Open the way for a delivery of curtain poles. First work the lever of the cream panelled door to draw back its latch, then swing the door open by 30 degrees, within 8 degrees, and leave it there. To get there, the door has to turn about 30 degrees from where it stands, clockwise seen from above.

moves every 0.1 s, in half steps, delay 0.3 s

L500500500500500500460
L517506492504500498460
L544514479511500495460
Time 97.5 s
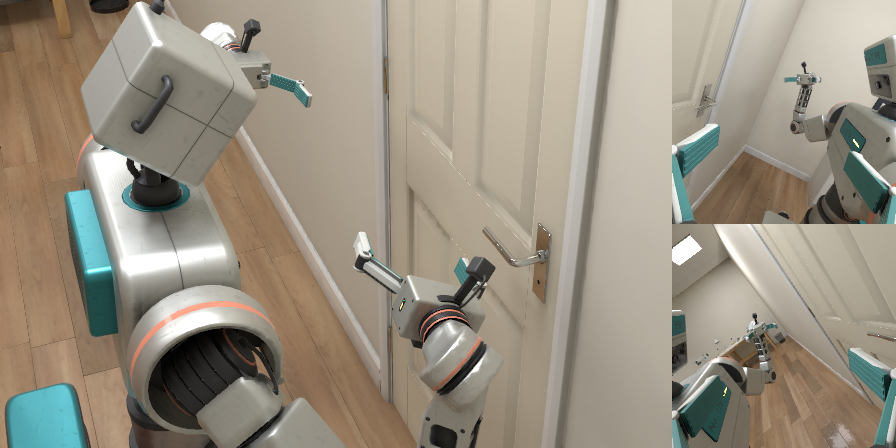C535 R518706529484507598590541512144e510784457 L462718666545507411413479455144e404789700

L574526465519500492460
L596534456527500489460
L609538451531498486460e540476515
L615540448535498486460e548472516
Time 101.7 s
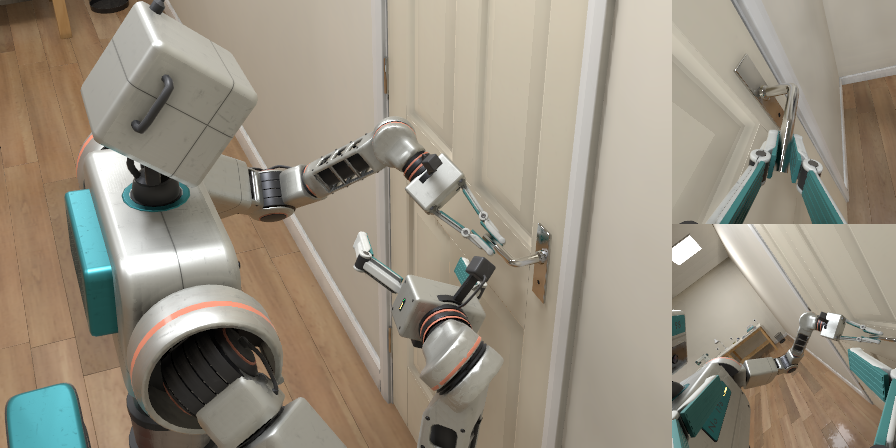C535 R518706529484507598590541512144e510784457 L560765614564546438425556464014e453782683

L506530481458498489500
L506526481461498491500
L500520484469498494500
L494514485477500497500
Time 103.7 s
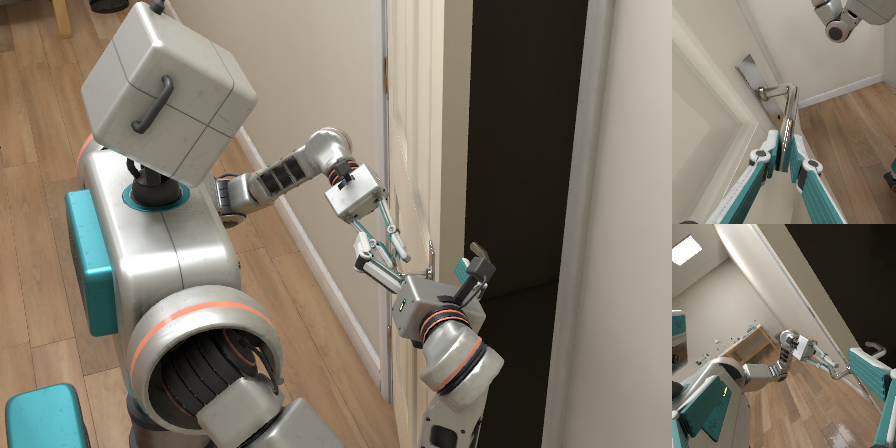C535 R518706529484507598590541512144e510784457 L514766609543543421418556486014e427788695

L419494514510512499500
L433496512508510499500
L449496510506508499500
L463498508
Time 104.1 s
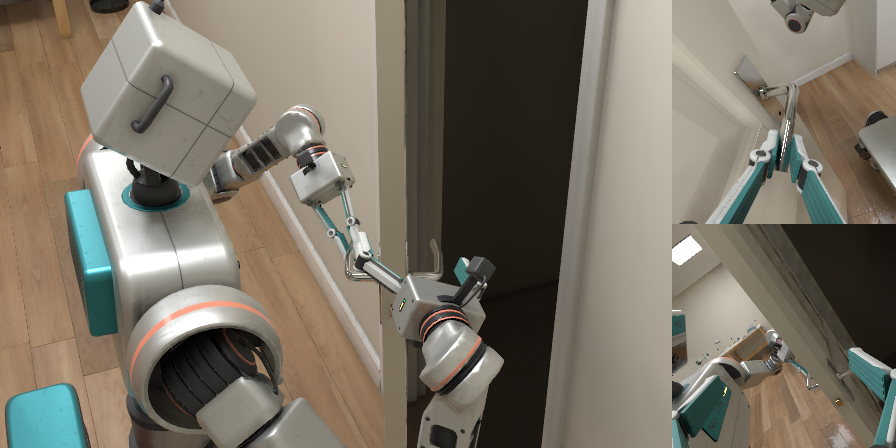C535 R518706529484507598590541512144e510784457 L495763611534554423418557503014e422780703

L474498505504502500500
L484500504
L492500503502500500500
hold
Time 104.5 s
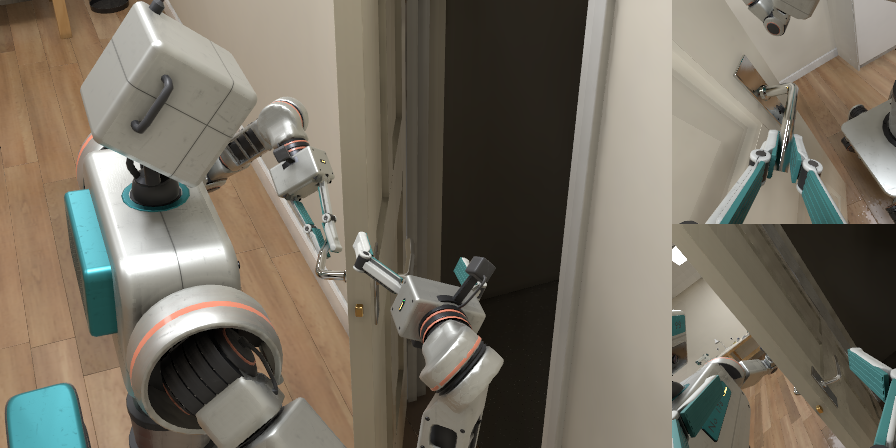C535 R518706529484507598590541512144e510784457 L485762613530557423418557511014e415777707

L500500500
hold
hold
L500500500500498500535
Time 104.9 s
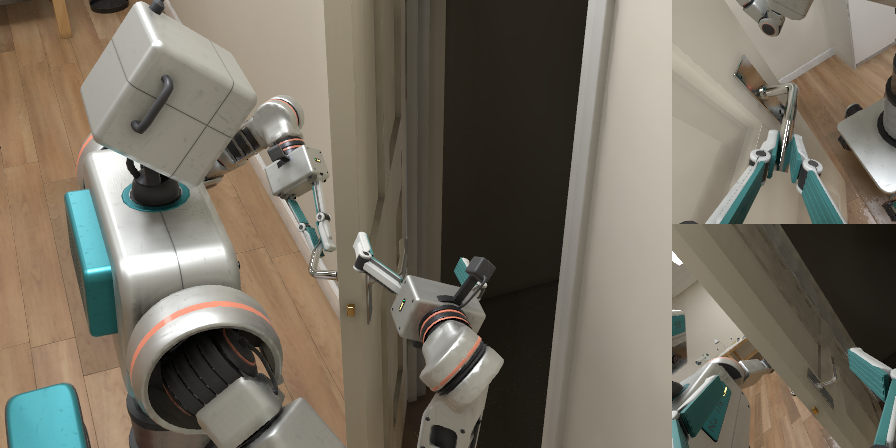C535 R518706529484507598590541512144e510784457 L483762613529558423419557512014e414776708

hold
hold
hold
hold
hold
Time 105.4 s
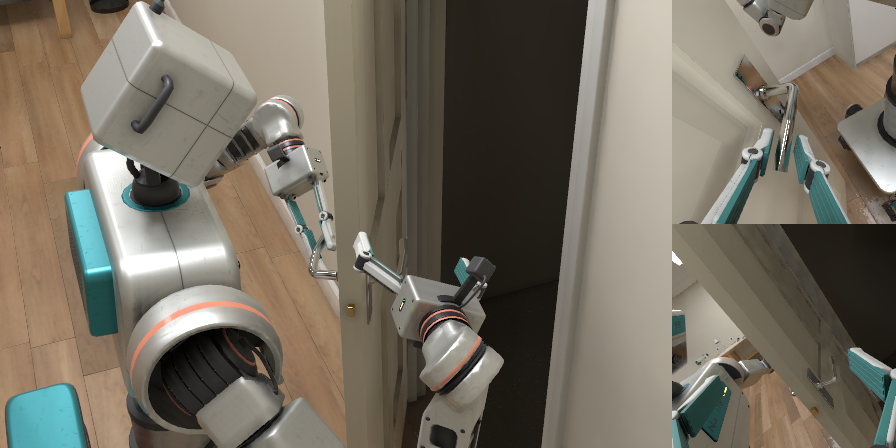C535 R518706529484507598590541512144e510784457 L483762613529558424419557512040e414776708

L498498504
L494490515e492498503
L487478530
L478458555
L471444576
L468434586
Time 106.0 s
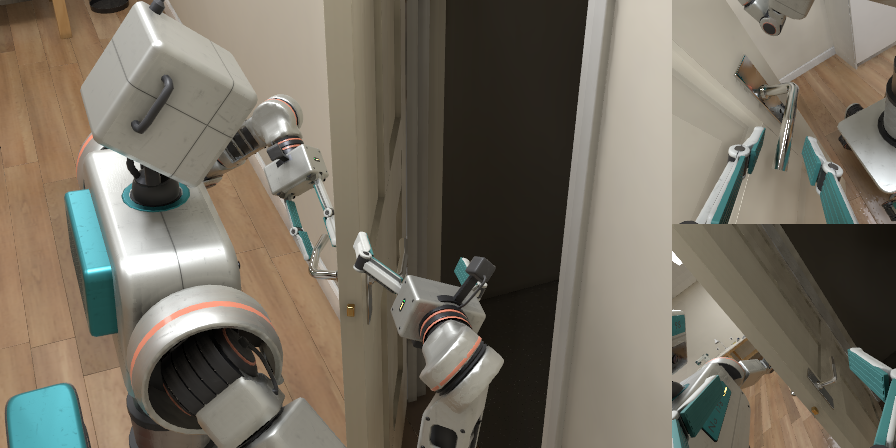C535 R518706529484507598590541512144e510784457 L483762614530558424418557511050e413776708

L468436584e451456526
L474448568
L480462549
L487478528
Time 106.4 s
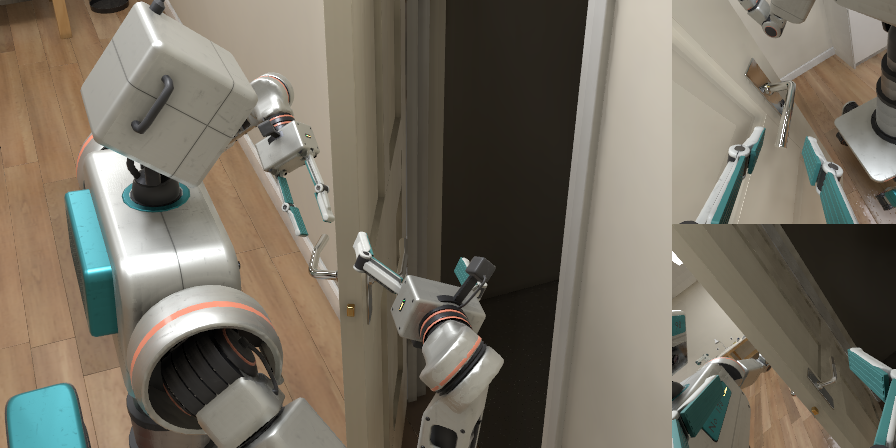C535 R518706529484507598590541512144e510784457 L478753625530558424419557511050e406769713

hold
hold
hold
hold
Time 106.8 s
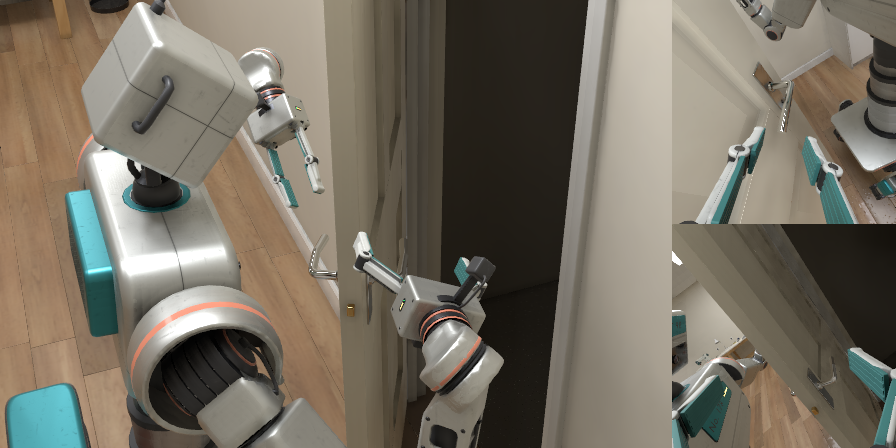C535 R518706529484507598590541512144e510784457 L475746635530558424419557511050e400765715

hold
hold
hold
hold
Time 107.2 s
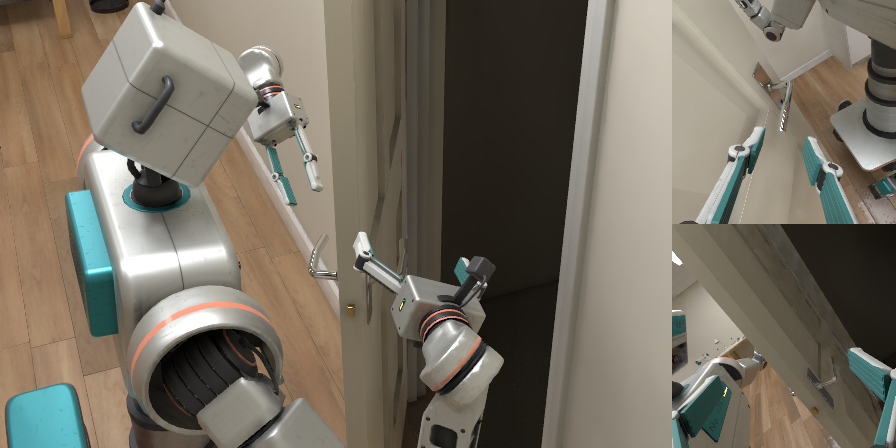C535 R518706529484507598590541512144e510784457 L474746635530558424419557511050e400764715

hold
hold
hold
hold
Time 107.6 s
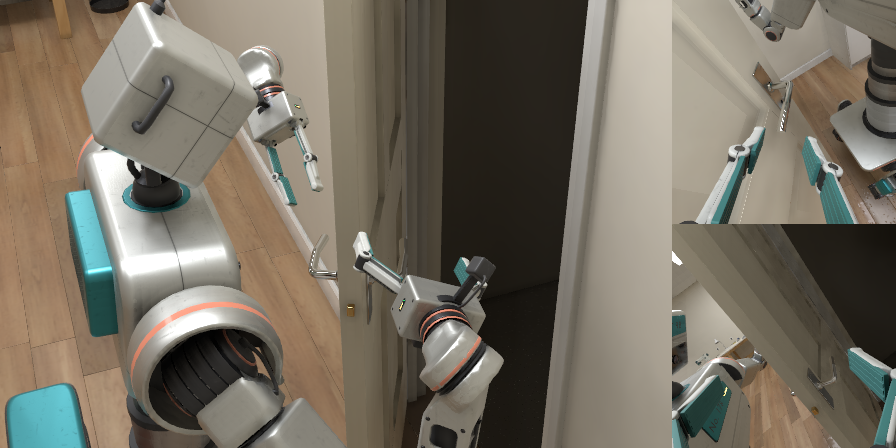C535 R518706529484507598590541512144e510784457 L474746635530558424418557511050e400764715

done
